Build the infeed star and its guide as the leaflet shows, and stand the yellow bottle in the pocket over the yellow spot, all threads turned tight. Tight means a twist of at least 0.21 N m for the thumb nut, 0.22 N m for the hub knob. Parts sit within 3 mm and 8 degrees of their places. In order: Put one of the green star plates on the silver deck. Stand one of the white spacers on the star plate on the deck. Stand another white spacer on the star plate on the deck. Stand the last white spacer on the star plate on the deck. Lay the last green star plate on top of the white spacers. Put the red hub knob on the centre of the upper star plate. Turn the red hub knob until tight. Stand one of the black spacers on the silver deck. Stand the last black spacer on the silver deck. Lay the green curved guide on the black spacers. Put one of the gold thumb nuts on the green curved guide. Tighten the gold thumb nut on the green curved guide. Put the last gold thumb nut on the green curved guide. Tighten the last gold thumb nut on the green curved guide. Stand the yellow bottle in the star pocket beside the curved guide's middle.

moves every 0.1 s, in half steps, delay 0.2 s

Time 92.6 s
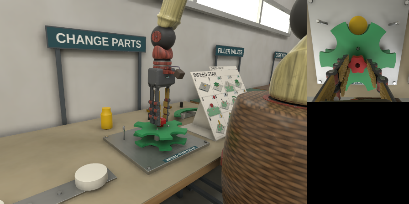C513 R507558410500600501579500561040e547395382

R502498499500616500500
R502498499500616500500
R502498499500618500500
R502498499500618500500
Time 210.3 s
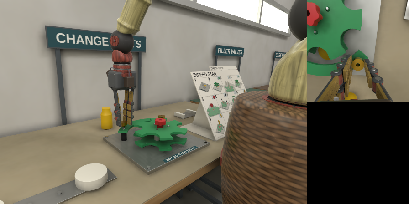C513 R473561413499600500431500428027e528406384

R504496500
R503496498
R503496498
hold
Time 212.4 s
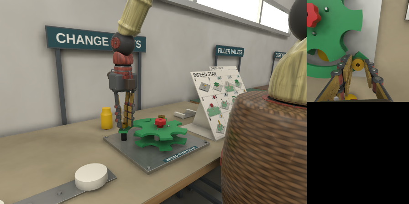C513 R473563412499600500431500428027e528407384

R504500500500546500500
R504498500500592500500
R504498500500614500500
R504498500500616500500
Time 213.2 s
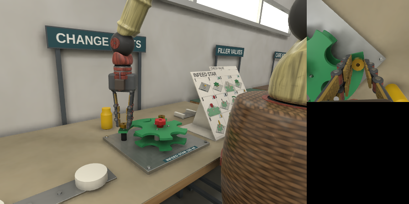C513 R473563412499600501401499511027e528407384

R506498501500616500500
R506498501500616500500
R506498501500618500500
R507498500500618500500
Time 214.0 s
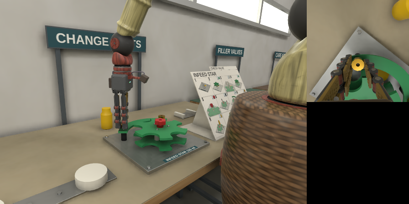C513 R473563413499600501529500596027e528407384

R506498499499618498500
R506498499497618499500
R506500499498618501500
R506500499500616500500
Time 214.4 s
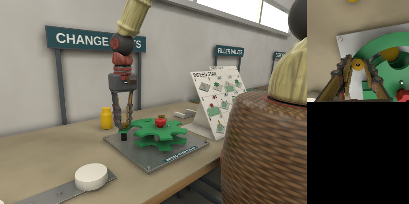C513 R473563413499600501590500544027e527407384

R506500499500616500500
R506500499498618501500
R505500497498618501500
R503500498500618500500
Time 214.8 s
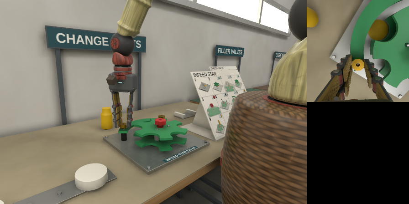C513 R473563413499600501594501465027e527408385

R503500498500616500500
R503500498500618500510
R503500498500618500500
R504500500500610500500
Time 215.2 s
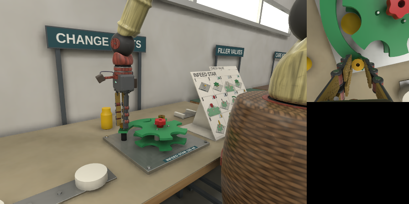C513 R473563413499600501538501408027e527408385

R504500500500572500500
hold
hold
hold
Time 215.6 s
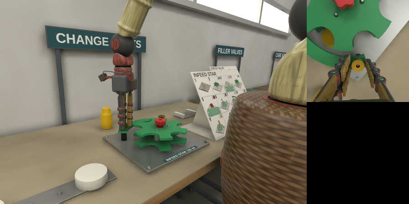C513 R474564412500600500478500402035e527408385

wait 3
R500486500498484501500
R500478500498464501500
R501480502500434500500
R503492501500408500500
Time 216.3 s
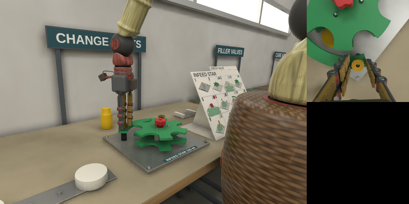C513 R473563412500600500480500402037e528407385

R503498501500394500500
R503498501500392500500
R503496501500390500500
R502496499500390500500
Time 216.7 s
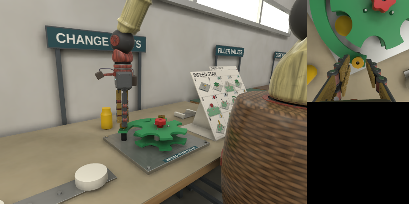C513 R473561413499600500537500407037e528406384

R503496501500390500500
R503498501500390500500
R503498501500390500500
R503498501500390500500
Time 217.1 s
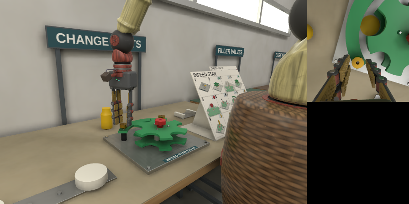C513 R473561412500600500592500460037e528406384

R503496501498390501500
R503496501498390501500
R503496501500390500500
R503498501500390500500
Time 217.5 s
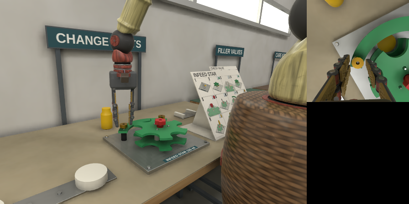C513 R473561413499600500593500536037e528406384

R502498499500392500500
R503498501501392502500
R503496501501390502500
R503496501500390500500
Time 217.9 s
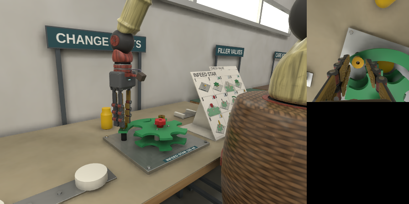C513 R473561412500600500541500591037e528406384

R503496501500390500500
R501498502500390500500
R503496501500390500500
R502496499500390500500
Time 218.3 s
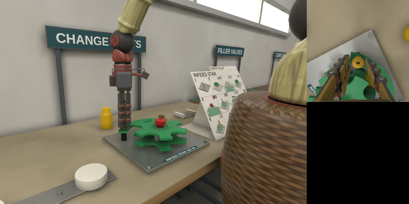C513 R473561413499600500465500594037e528406384

R502496499501390502500
R503498501501390502500
R503498501500390500500
R503498501500396500482
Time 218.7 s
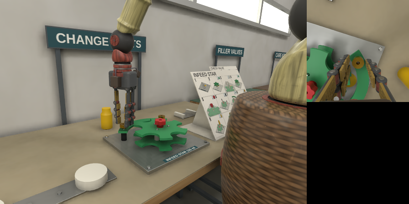C513 R473561413499600500409499542037e528406384

R503506501500418500500
R503512501500454500500
R503510501500520500500
R502502499500578500500
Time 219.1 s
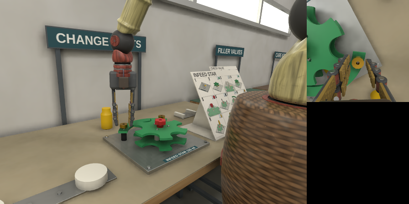C513 R473562413499600500404500473037e528407384

R502498499500610500500
R504496500500616500500
R504496500500616500500
R504496500500616500500
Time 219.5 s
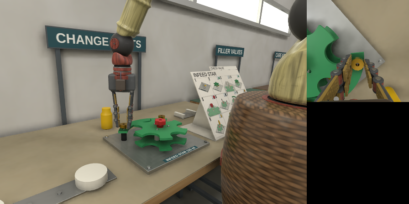C513 R473563413500600500401500511028e527408385

R504496500500616500500
R504496500498616501500
R503496498498616501500
R503496498500616500500
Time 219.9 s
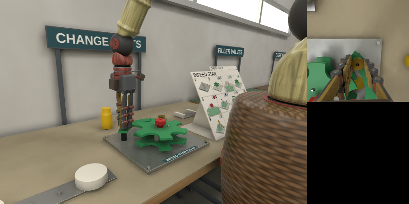C513 R473563413500600500441499580027e527408385

R503496498500616500500
R502496499500616500500
R502496499500616500500
R502498499500616500500
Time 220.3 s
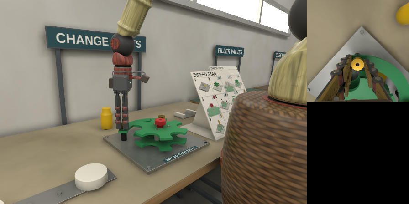C513 R473563413499600500518500598027e527408385

R502498499500616500500
R502498499498616501500
R502498499498616501500
R502498499500616500500
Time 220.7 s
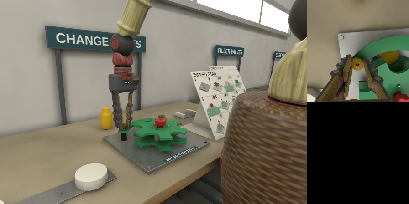C513 R473564413500600500585500553027e527408385

R503498501500616500500
R503498501500616500500
R503498501500616500500
R503498501500616500500
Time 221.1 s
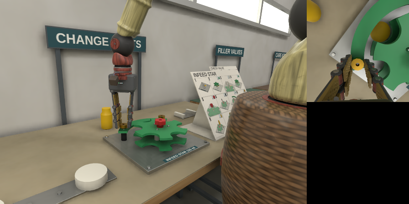C513 R473564412500600500599500485027e527408385

R503498501500616500500
R503498501500616500510
R503498501500616500500
R503498501500608500500
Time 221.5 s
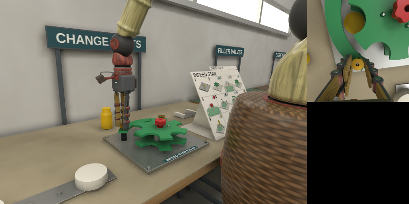C513 R473564412499600500547500412027e527408385

R503498501500570500500
R503496501500528500500
hold
R501496502500500500500
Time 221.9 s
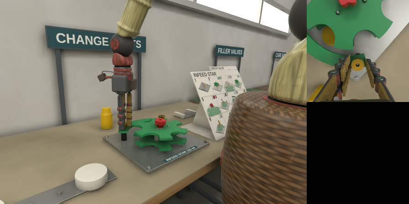C513 R473564412500600500479500402037e527408385

hold
hold
hold
hold
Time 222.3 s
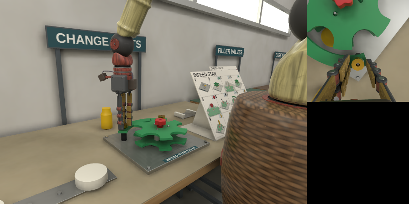C513 R473564413500600500477500403038e527408385

hold
R504496500
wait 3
R503488501500484500500
R503478501500464500500
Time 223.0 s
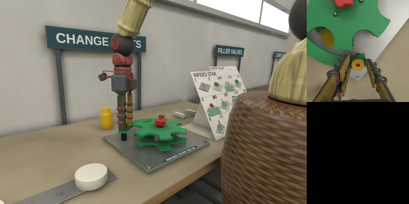C513 R473564413500600500477500403038e527408385

R503480501501434502500
R504492500500408500500
R502498499500394500500
R500498500500392500500
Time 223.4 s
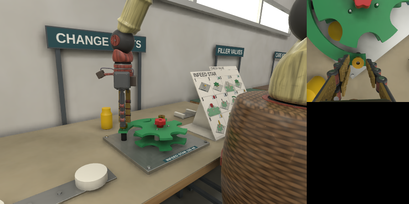C513 R473561413499600501510501400038e529406384

R501496502500390500500
R503496501500390500500
R503496501498390501500
R504498500500392500500
